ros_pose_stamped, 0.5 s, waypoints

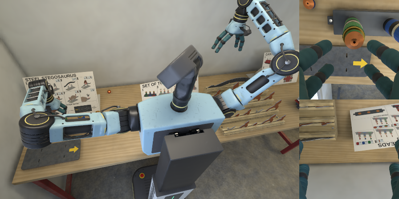R 327 -341 532, 0 0 -100, 0 100 0, 112, tips 19 -66 131, 19 66 131, -19 66 131, -19 -66 131. L 300 583 190, 0 0 -100, 4 -100 0, 43, tips 19 30 131, 19 -29 131, -19 -29 131, -19 29 131. Base. Camera -313 217 922, 66 -17 -74, -20 -98 5
right_pose: {position: {x: 0.3273, y: -0.3413, z: 0.5322}, orientation: {x: 0.000, y: -1.000, z: 0.000, w: 0.001}}
right_gripper: {position: 0.1117}
right_thumb: {thumb_x: 0.0186, thumb_y: -0.0659, thumb_z: 0.1311}
right_index: {index_x: 0.0186, index_y: 0.0657, index_z: 0.1312}
right_middle: {middle_x: -0.0186, middle_y: 0.0657, middle_z: 0.1312}
right_ring: {ring_x: -0.0186, ring_y: -0.0657, ring_z: 0.1312}
left_pose: {position: {x: 0.3000, y: 0.5827, z: 0.1900}, orientation: {x: -1.000, y: -0.022, z: 0.000, w: 0.002}}
left_gripper: {position: 0.0427}
left_thumb: {thumb_x: 0.0189, thumb_y: 0.0298, thumb_z: 0.1313}
left_index: {index_x: 0.0186, index_y: -0.0291, index_z: 0.1311}
left_middle: {middle_x: -0.0186, middle_y: -0.0293, middle_z: 0.1310}
left_ring: {ring_x: -0.0186, ring_y: 0.0293, ring_z: 0.1310}
base: {forward: 0.0000, left: 0.0000, turn_left: 0.000}

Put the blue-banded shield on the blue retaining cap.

right_pose: {position: {x: 0.3285, y: -0.3401, z: 0.5322}, orientation: {x: 0.000, y: -1.000, z: 0.000, w: 0.001}}
left_pose: {position: {x: 0.3475, y: 0.6715, z: 0.1403}, orientation: {x: -0.939, y: -0.345, z: 0.000, w: 0.001}}
left_gripper: {position: 0.0436}
left_thumb: {thumb_x: 0.0189, thumb_y: 0.0303, thumb_z: 0.1313}
left_index: {index_x: 0.0186, index_y: -0.0297, index_z: 0.1311}
left_middle: {middle_x: -0.0186, middle_y: -0.0300, middle_z: 0.1311}
left_ring: {ring_x: -0.0186, ring_y: 0.0300, ring_z: 0.1310}
